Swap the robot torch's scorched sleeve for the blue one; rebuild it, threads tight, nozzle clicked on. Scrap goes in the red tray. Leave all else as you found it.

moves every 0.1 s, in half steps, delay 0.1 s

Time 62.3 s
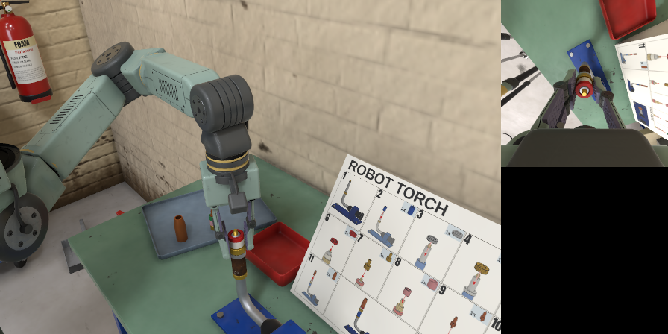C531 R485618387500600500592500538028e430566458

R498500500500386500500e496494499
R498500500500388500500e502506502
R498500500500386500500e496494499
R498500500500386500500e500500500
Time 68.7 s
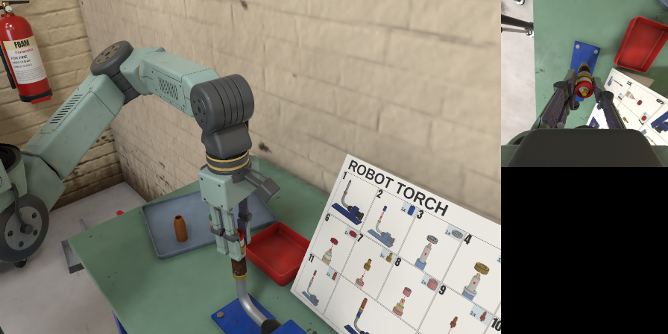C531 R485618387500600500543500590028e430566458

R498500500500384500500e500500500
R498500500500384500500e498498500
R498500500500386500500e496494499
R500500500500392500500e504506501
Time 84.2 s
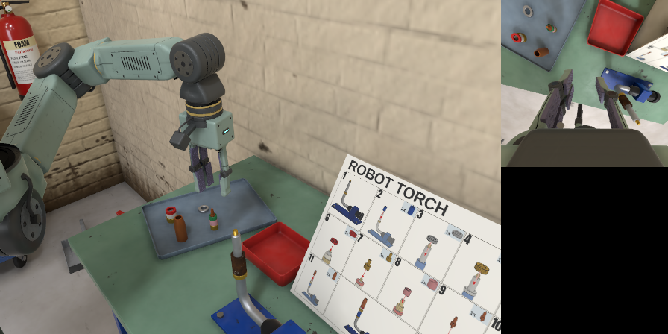C531 R476610418500600501582500443039e401565467

R533460397498510500500
R532470398498512500500e587474466
R529482404498512500500e585486467
R526494416498510500500e584506471
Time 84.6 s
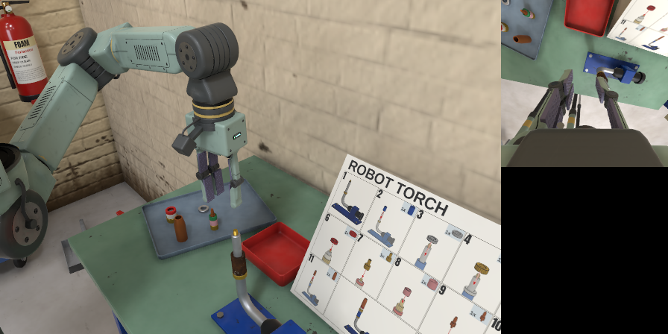C531 R482603397500600500577500436039e419559460

R519508439500510500500e573526483
R514522456498512500500e553530491
R507540477498512500500e529528500
R502556492500510500500
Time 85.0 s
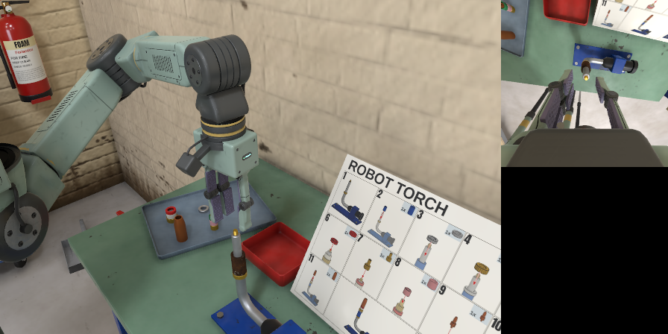C531 R485607387500600500572500431039e431564457

R500566500500510500500
R500570500498512500500
R500564500498512500500
R500554500500510500500
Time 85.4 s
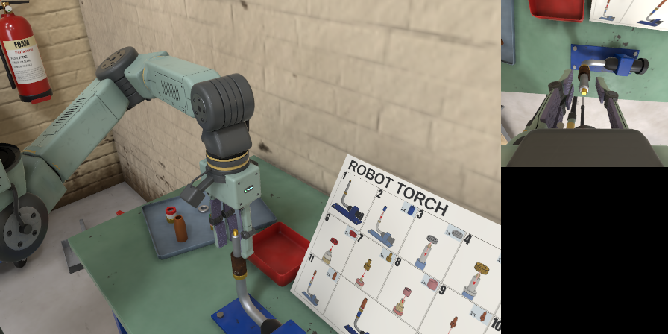C531 R485621387500600500566500425039e432571459

R500538500
R500524500500504498500
hold
hold
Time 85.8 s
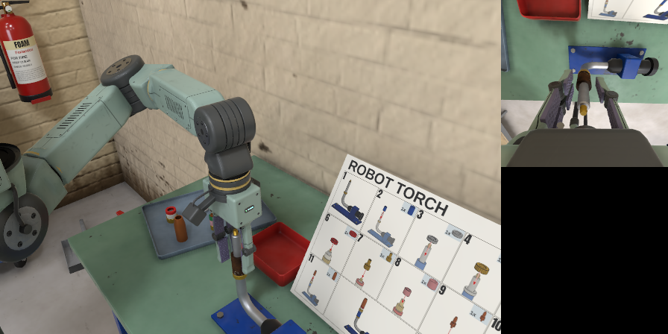C531 R485627387500600500564500423039e433574460

R500500500
R500500500500500500474
hold
hold
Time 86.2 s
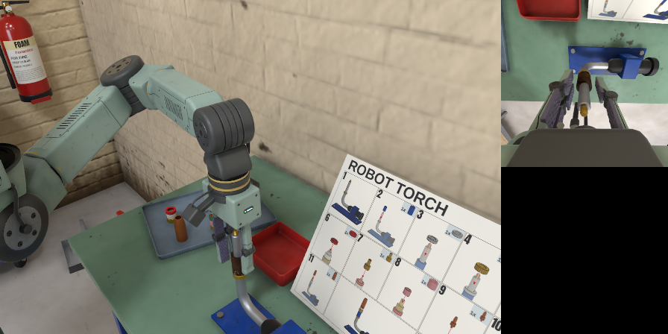C531 R485627387500600500564500423032e433574460

hold
hold
hold
hold
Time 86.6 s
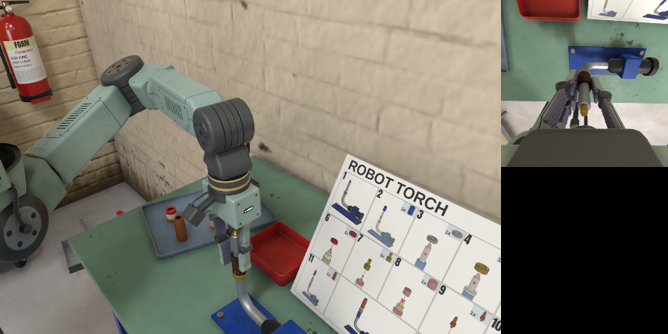C531 R485627387500600500564500423023e433574460

hold
hold
hold
R500482500
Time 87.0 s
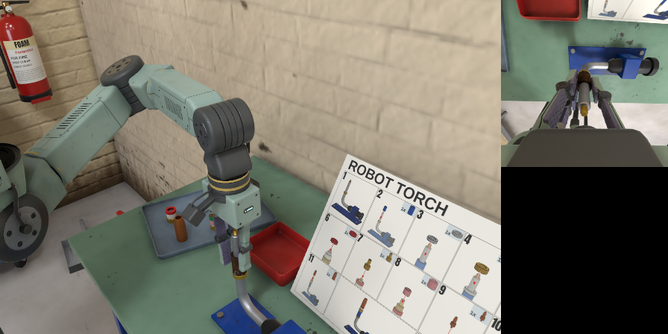C531 R485627387500600500564500423023e433574460

R500462500
R500444500
R500434500
R500430500
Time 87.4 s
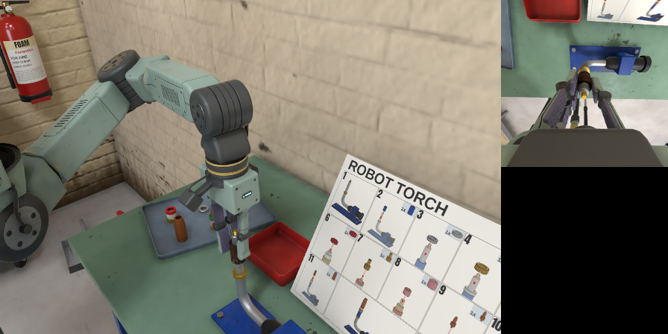C531 R485616387501600500564500423023e432569459

R500430500
R502434502
R503442505
R510460519
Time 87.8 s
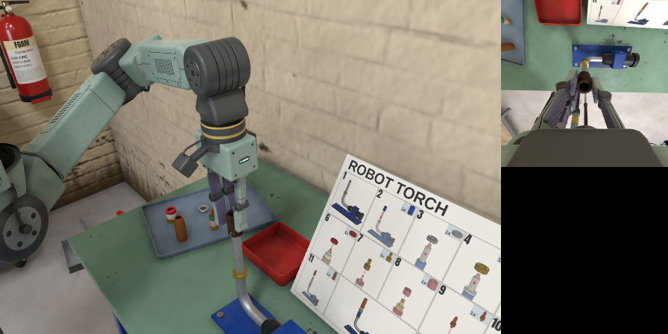C531 R485603388500600500564500423023e431563457

R519476537
R530494560
R539510576
R540534580
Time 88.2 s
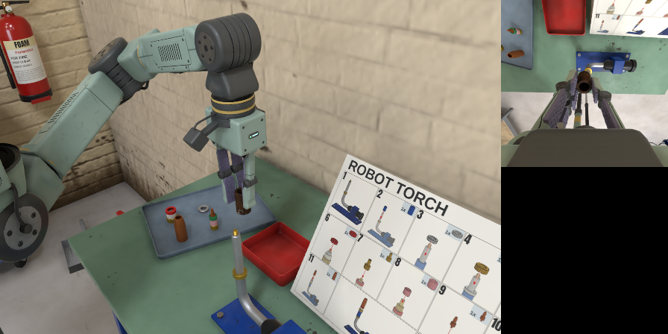C531 R491600398500600499564500423023e429566459

R540558578
R537576575
R534586569e480528518
R533590564e479514514
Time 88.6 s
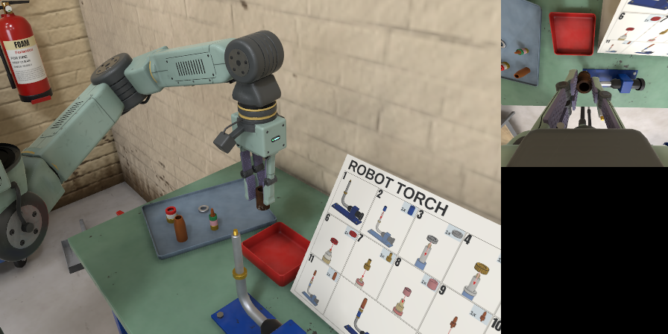C531 R499614414500600499564500423023e426574463

R533590564e487522512
R530592560
R527598555
R520592539
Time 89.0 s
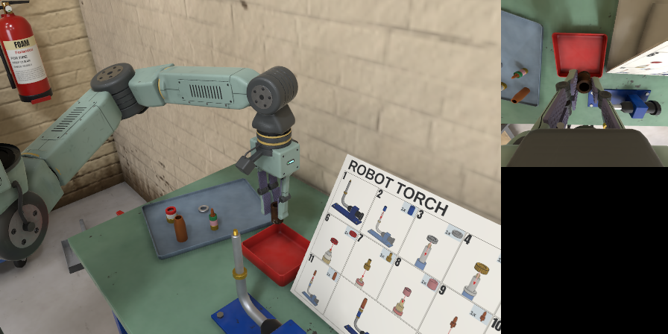C531 R505633426500600500564500423023e424581466

R513586525
R506562511
R502538502
R500516500
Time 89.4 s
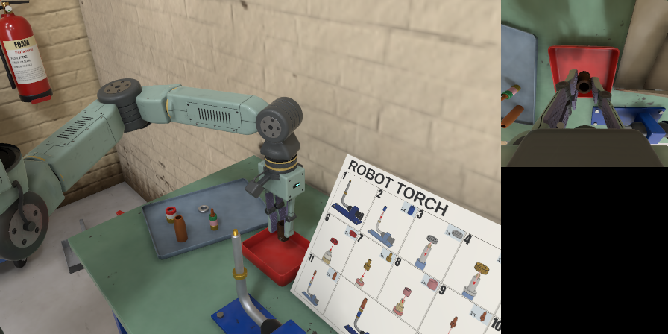C531 R507647430500600500564500423023e424588467

R500508498
hold
hold
R500500500
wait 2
R500512500
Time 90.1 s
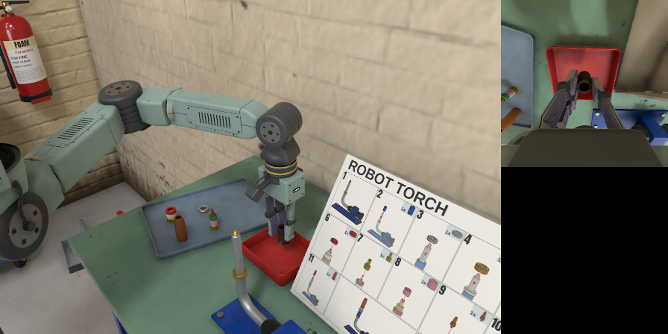C531 R507648430500600500564500423023e424588467

R500526500
R500536500
R500536500
R500532500
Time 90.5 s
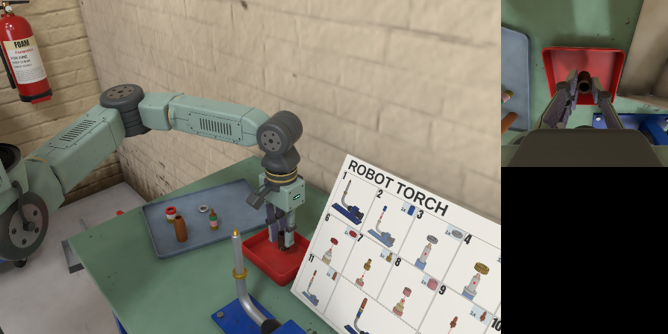C531 R507654430500600500564500423023e425591468

R500524500
R498516500
R500512500500500500518
hold
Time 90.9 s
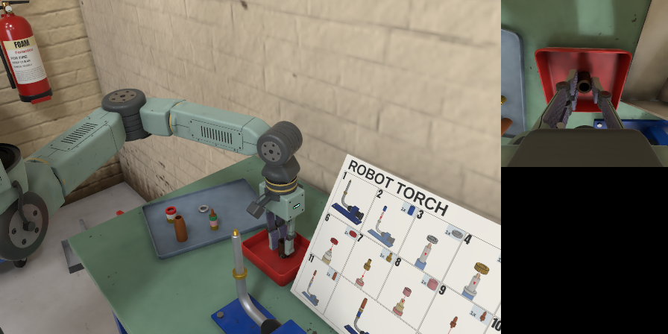C531 R507658430500600500564500423023e425593468

hold
hold
hold
hold
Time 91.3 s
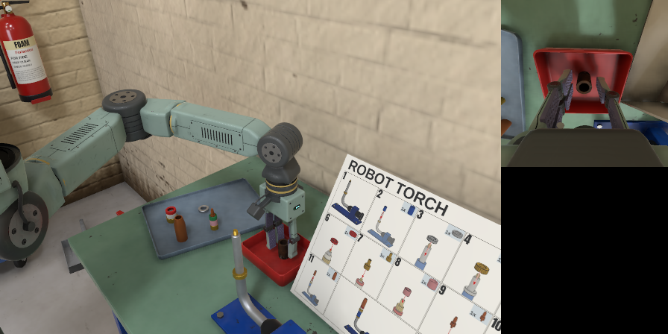C531 R507658430500600500564500423041e425594468

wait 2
R500482500
R500462500
R503440505
R510436512500500502503
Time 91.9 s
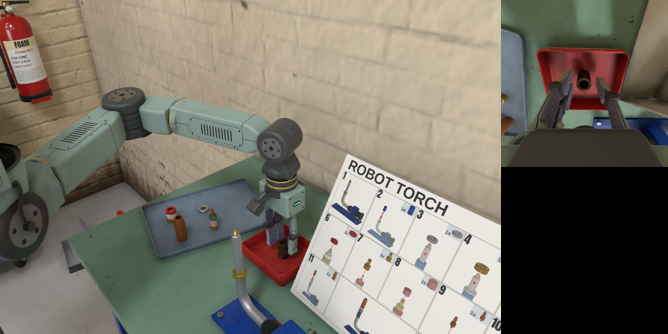C531 R507653430500600500564500423041e424590467

R524444530500500500503
R537462545500500500503
R554478563
R568488572
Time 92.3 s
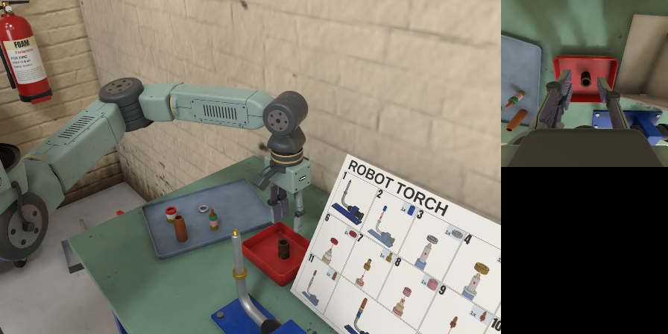C531 R513643437500600500564500423044e428586465

R582498575
R592506569
R592512557
R588518546
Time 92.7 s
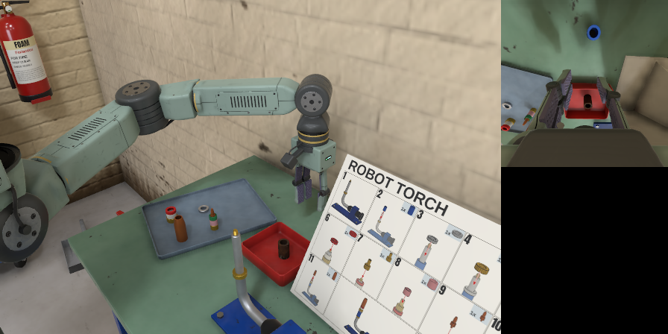C531 R529643451499600499564499423044e442588458

R572528534
R556536524
R532534513
R513528505
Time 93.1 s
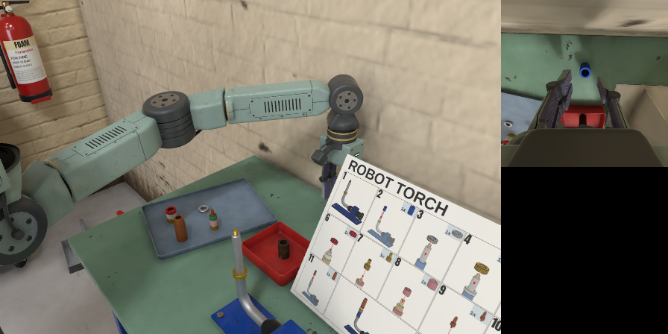C531 R543648457499600499564500423044e454592449

R504518501
hold
hold
R500500500
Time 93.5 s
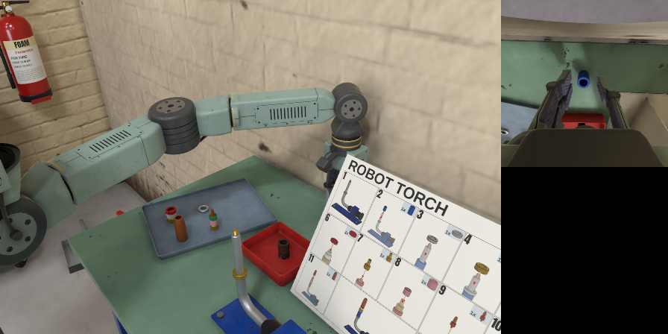C531 R544651458500600500564500423044e454593449

hold
hold
R500502500
hold
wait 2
